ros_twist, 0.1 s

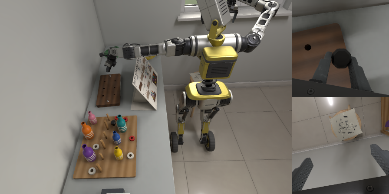R 498 -238 362, 0 0 -100, 0 100 0, 110. L 273 749 103, 16 37 -91, 92 -39 0, 33. Base. Camera -923 401 1003, 69 3 -73, -1 -100 -5

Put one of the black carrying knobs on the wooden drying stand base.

right_twist: {linear: {x: 0.000, y: 0.000, z: 0.000}, angular: {x: 0.00, y: 0.00, z: 0.00}}
right_gripper: {position: 0.110}
left_twist: {linear: {x: -0.010, y: -0.015, z: -0.103}, angular: {x: 0.00, y: 0.00, z: 0.00}}
left_gripper: {position: 0.000}
cmd_vel: {linear: {x: 0.000, y: 0.000}, angular: {z: 0.00}}
